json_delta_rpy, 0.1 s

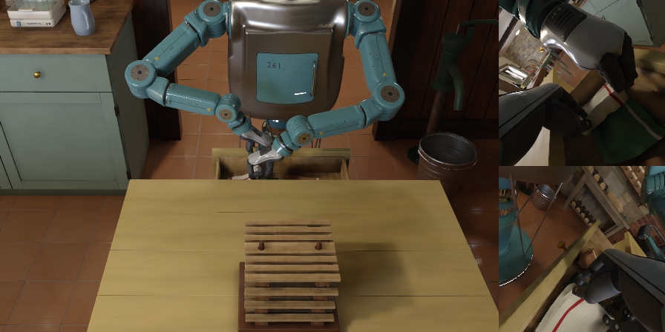R 358 -97 756, 10 -8 -99, 1 100 -8, 0, tips 15 40 123, 17 54 125, 6 45 63. L 454 -96 755, 11 -7 -99, 1 100 -7, 0, tips 16 -40 123, 18 -55 124, 7 -45 63. Base. Camera 1661 -129 1779, -78 0 -62, 0 100 0

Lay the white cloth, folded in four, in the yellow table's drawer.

{"right": {"position": {"x": -0.5, "y": 6.3, "z": -3.9}, "rotation": {"roll": -0.7, "pitch": -0.3, "yaw": 0.0}}, "left": {"position": {"x": 0.1, "y": 5.9, "z": -5.1}, "rotation": {"roll": -0.6, "pitch": -0.2, "yaw": 0.1}}}
